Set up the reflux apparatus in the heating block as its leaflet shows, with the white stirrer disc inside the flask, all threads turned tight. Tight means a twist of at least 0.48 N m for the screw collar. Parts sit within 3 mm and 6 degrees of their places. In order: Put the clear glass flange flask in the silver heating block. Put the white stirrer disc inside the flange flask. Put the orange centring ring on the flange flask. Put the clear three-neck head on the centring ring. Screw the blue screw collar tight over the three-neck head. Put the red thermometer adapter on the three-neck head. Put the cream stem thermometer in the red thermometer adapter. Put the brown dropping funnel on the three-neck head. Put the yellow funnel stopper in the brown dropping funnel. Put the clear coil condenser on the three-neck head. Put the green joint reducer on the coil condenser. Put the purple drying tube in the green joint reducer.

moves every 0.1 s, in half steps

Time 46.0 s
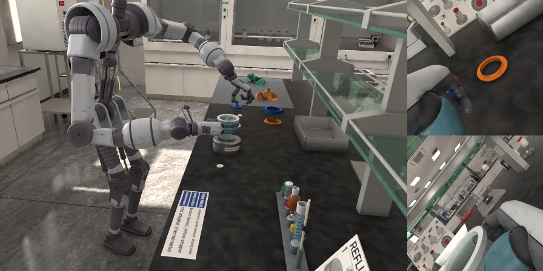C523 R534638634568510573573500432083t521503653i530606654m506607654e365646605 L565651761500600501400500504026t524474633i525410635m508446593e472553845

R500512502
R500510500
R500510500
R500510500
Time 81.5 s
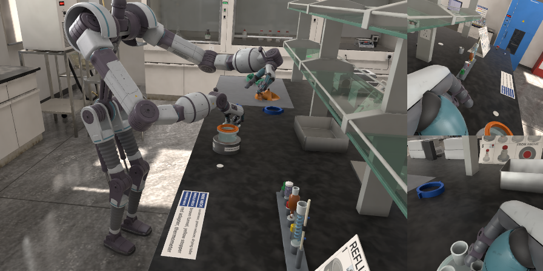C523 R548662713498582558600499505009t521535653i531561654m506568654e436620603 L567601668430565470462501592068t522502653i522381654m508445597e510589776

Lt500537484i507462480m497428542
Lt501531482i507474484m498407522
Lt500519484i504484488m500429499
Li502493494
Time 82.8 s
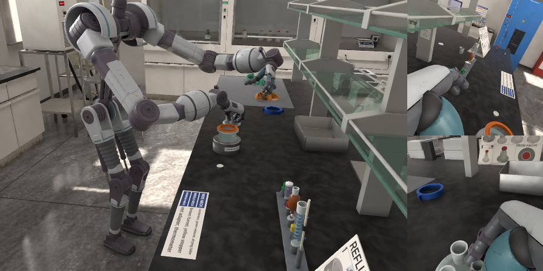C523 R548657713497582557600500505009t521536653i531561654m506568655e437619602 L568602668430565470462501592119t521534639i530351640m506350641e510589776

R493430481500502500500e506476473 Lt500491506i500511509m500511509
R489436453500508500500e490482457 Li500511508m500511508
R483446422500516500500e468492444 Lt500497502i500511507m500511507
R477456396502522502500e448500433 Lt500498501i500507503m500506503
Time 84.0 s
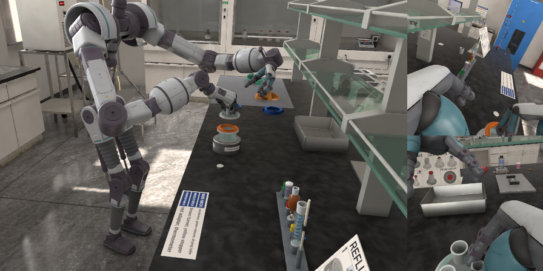C523 R537626655524581553592499461009t521536653i531561654m506569655e409613568 L568602668430565470461501592119t521515651i530371654m506370654e510589776

R473478381500538500500t503518495i498489495m500494497e434494463
R474494393500536500500e439498472
R479512412500526500500e446498477
R488522441500514500500e459498484
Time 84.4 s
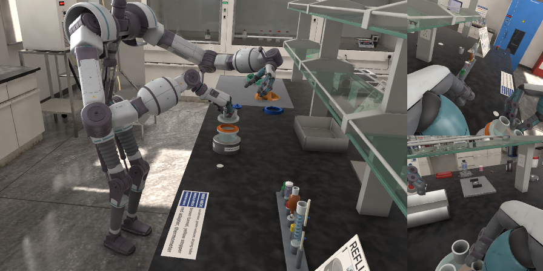C523 R532624634536581547580499441008t521536653i529561654m506568654e397612562 L568601668430565470461501592119t521514652i530371654m506370654e510589776

R495526468
R499518490
R500512498
hold
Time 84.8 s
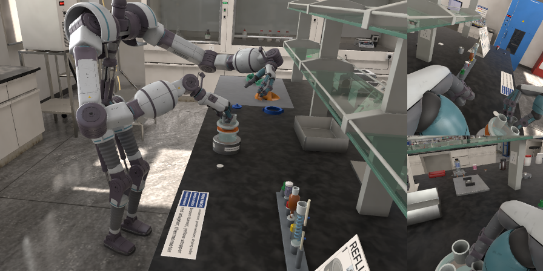C523 R531628629537581546579499439008t521536653i529561654m506568654e393612561 L568602668430565470461501592119t521514652i530371654m506370654e510589776

hold
hold
hold
R504504499496496503500m500496498
R506506501493492505500
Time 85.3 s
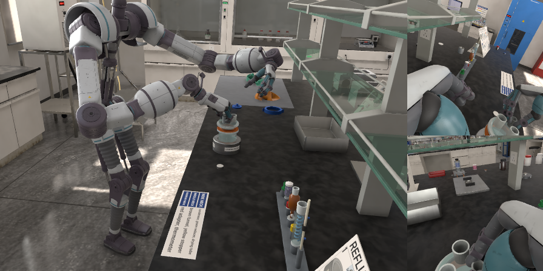C523 R531628629537581546579499439008t521536653i529561654m506568654e394612561 L568602668430565470462501592119t521514652i530371654m506370654e510589776

R508508501491490505500
R508508501493492505500
R504510499495494505500
R502510500
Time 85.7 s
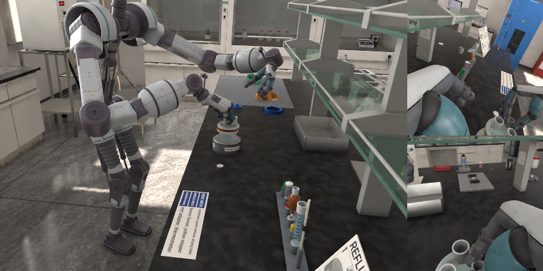C523 R533630629531585543583498444008t521536653i529561654m506568654e397610561 L568602668430565470462501592119t521514652i530371654m506370654e510589776

R500512500
R500510500
R498510500
R500510500
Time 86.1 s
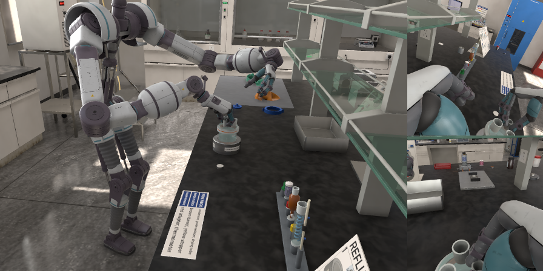C523 R533633629530585543583499445008t521536653i529561654m506568654e397611561 L568602668430565470462501592119t521514652i530371654m506370654e510589776

R500508500
R500498500 L500500500
hold
hold
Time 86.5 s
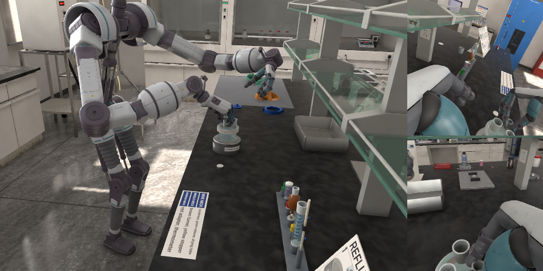C523 R533633629530585543583499445008t521536653i529561654m506568654e396611561 L568602668430564470462501592119t521514652i530371654m506370654e510589776

R500500500
hold
hold
R500498500t501516496i500490496m500496499 L503504510500498498500m500499500
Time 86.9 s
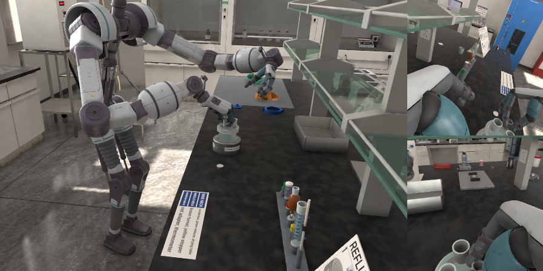C523 R533633629530585543583499445008t521536653i529561654m506568654e396611561 L568601668430565470462501592119t521514652i530371654m506370654e510589776

Rt500507498i500495498m500498499 L509508521502494498500t500504498i500494497m500496498
Rt500499500i500500499m500500499 L516516542503488495500t500507496i500490495m500492496
Ri500501500m500501500 L523522559503480493500t500511494i500488493m500490494
L534530582505472489500t500511493i500487493m500489493
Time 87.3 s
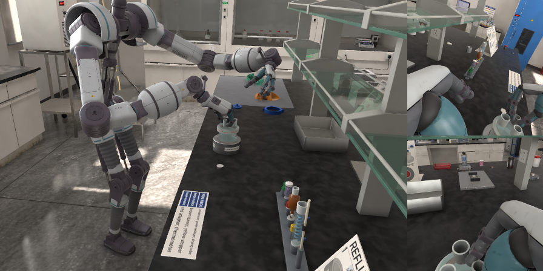C523 R533633629530585543583499445011t521534653i529562654m505569654e396611561 L570604673433567467456500590119t521519649i530368652m506364652e507589783

Rt501500500i500501500m500501500 L538534598508464487500t499508494i500494494m500492494
R498490498t501499500i500502500m500502500 L542538607510456484500i500495496e447488611
R497478496t500495500i500508501m500507500 L542540609512452484500t500502499i500497497e442482615
R495456493t500492500i500520501m500513500 L542540609516448484500t501501500
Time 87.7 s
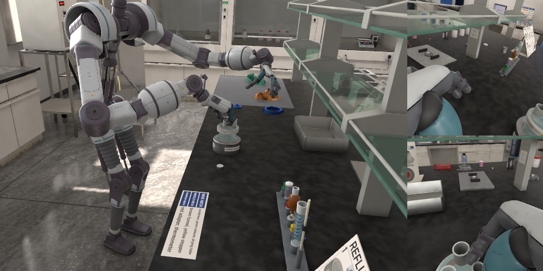C523 R533630629530585543583498445017t521532653i529566654m505572654e397610560 L580612695453576455431500573119t521529643i530356645m506355645e498588804

R493450491t500491500i500516500m500514500 L540542607518446485500
R495450491t500491500i501518500m500513500 L539540605520444485500
R497464494t500491500i501514500m500511500 L541540603522444487500
R498484498t500490500i501513500m500511500 L541542601523444491500
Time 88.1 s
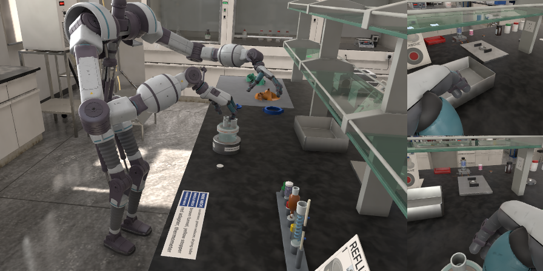C523 R531622628530585543583499444044t521522653i529586655m505588654e398607558 L588619714475584452411500546119t522529643i530355644m506354645e487581822

Rt500489500i500511500m501511500 L540540599523442493500
Rt500489500i500511500m501511500 L542540599525442494500
Rt500489500i500511500m500511500 L542542597528442496500
Rt500489500i500511500m500511500 L546540598528442498500
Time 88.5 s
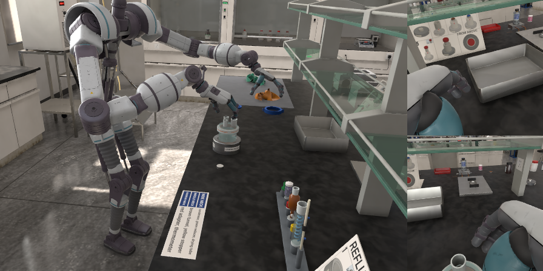C523 R531621627530585543583499444075t521508653i530603655m506604654e398607558 L599629737498593463400499504119t522529643i530355644m506354645e482576829

Rt500490500i500509500m500509500 L546542598526442500500e508508489
Rt500495500i500506500 L549544600527442504500
Rt500499500 L551544600527444506500
Rt500502500 L551542600525446508500
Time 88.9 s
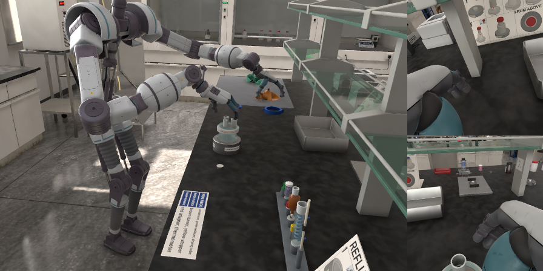C523 R531621628530585543583499444093t521499653i530612655m506612654e398607558 L609637758507598480406499465119t522529643i530355644m506354645e485579826

Rt500502500 L551544600522448509500
Rt500503500 L551542600520452511500
Rt500503500 L548542596518458512500e542514443
L542536585516466510500e539506448
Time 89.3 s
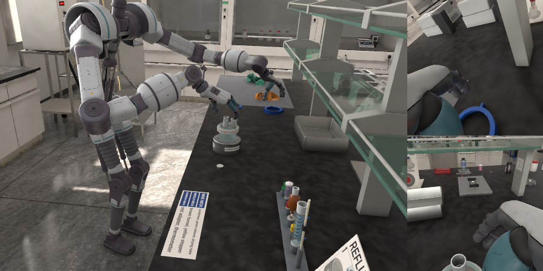C523 R531621627530585543583499444090t521502653i530613655m506612654e398607558 L618645779503600493423498437119t522529643i530355644m506354645e491583816

L536530570513474506500e532504455
L525522547509484505500
L514514528507490503500
L506506513
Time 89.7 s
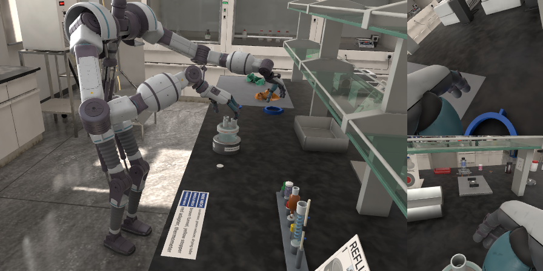C523 R531621627530585543583499444089t521503653i530613655m506612654e398607558 L624650790500600499431499427119t522529643i530355644m506354645e496584809

L501502504502498500500
L500502498
hold
hold
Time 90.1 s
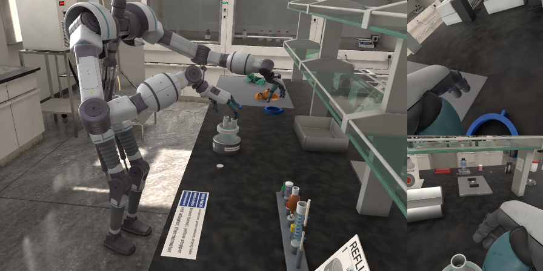C523 R531621628530585543583499444089t521503653i530613655m506612654e398606558 L624650791500600500432500426119t522529643i530355644m506354645e497584809

L500500500
L500502500t500498501i500501501m500501501
L498508502t500495503i500504503m500505503
L499520504t500495503i500504503m500505503
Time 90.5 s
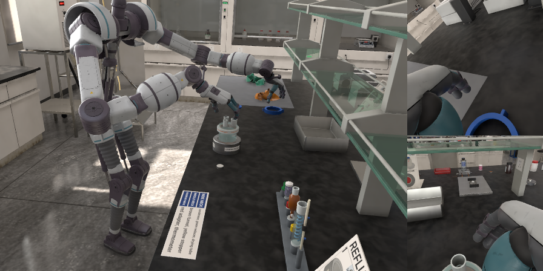C523 R531621627530585543583499445089t521503653i530613655m506612654e398606558 L624651791500600500432500426119t522526645i530358646m506357646e496584809

L497540507i500505503m500505503
L495556507t500498501i500505503m500504503
L495564507i500504503m500504503
L499558504t500499501i500504503m500504503
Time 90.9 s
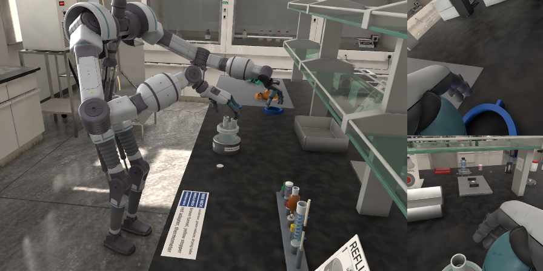C523 R531621628530585543583499444089t521503653i530613655m506612654e398607558 L623662792500600500432499426119t522523646i530363649m506363650e496588807

L498546500t500498502i500504503m500504503
L498532500t500497502i500506503m500505503
L500514500t500495503i500507503m500505503
Lt500494503i500506503m500505502
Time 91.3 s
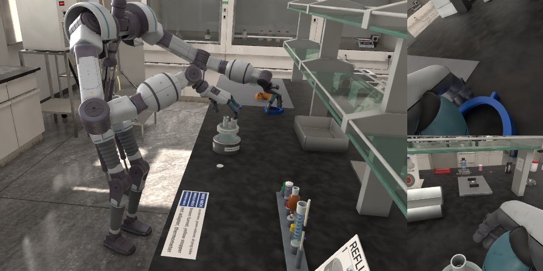C523 R531621627530585543583499444089t521503653i530613655m506612654e398606558 L623668792500600500432500426119t521519649i529370653m506368654e495591805

L500500500m500505501
Lt500495502i500503501m500505500
Lt500496502i500504501m500505500
Lt500501500i500503500m500505500
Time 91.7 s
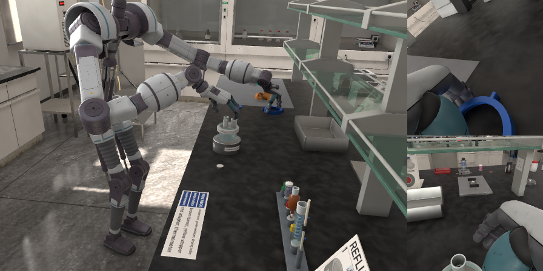C523 R531621627530585543583499445089t521503653i530613655m506612654e398606558 L623668792500600500432500426119t521516651i529376655m506375654e495591805

Li500497499m500505500
Lm500505500
Lm500505500
Lm500505500
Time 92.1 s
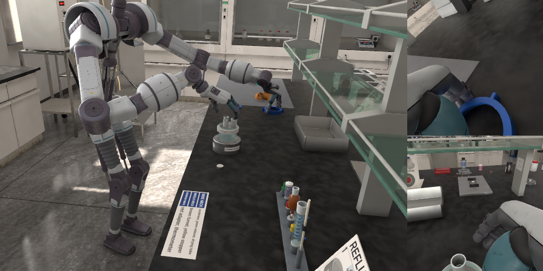C523 R531621627530585543583499445089t521503653i530613655m506612654e398607558 L623668792500600500432500426119t521518650i529375655m506381654e495591805

Lm500505500
Lt500494502i500498500m499500500
Lt500490503i500501500m500501500
Lt500486504i500505501m500503500
Lm500505500
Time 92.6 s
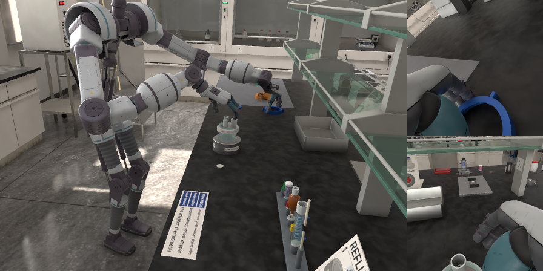C523 R531621627530585543583499444089t521503653i530613655m506612654e398606558 L623668792500600500432500426115t521514652i529376655m506380654e495591805

Li500504501m500507500
Lm500508500
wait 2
Re499510506
Re495532523
Re492550542
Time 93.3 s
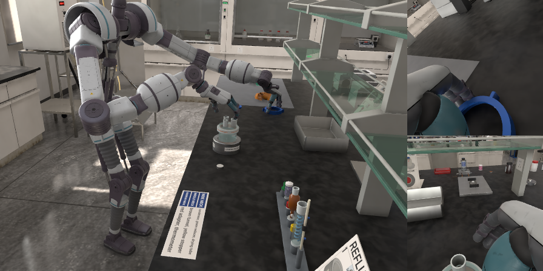C523 R531621627530585543583499445089t521503653i530613655m506612654e398609560 L623668792500600500432500426115t522514652i529377655m506380654e495591805

Re491558552
Re494558555
Re494558559 Lt498491502m501507500
Re497556563
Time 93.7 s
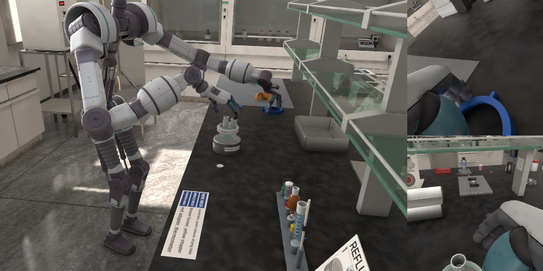C523 R531621627530585543583499445089t521503653i530613655m506612654e396620571 L623668792500600500432500426114t522513652i529377655m506380654e495591805

Rm500501500e497554565
R499506496504500497500t500496500i500504500m500505500e489542548 L500494500
R499508490511498494500t500493500i500508500m500508500e473526522 L500482500
R495516479523498489500t500490500i500510500m500510500e446518504 L500460500
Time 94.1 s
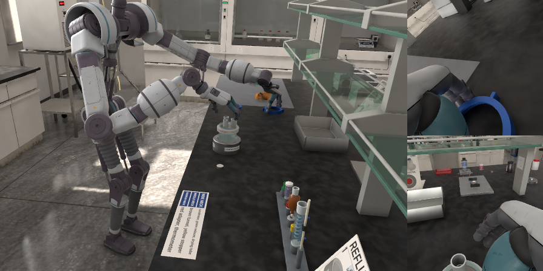C523 R531622627531583546584500445097t521499653i530617655m506617654e394629580 L623667792500600500432500426114t521513652i530377655m506380654e495590805

R489522467536498483500t501490500i500509500m500510500e421518499 L500440498
R486530460547496477500t501491499m500510500 L494432489e501472524
R488532459557496474500t500494499i500506499 L486434472
R490532461561496473500 L472446445500502500500
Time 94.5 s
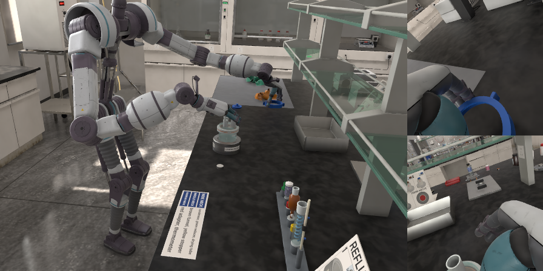C523 R529626621539561569585504448119t522487652i530627654m506629654e378632580 L622654790501600500432500426114t520513652i530377655m506380654e495586810

R492532461561496473500e430514516 L456462419500504502500
R492532461559496475500e449518525 L445474399500506502500
R492532461555498478500 L442474391500506502500
R493528467544500484500 L442474389500508502500
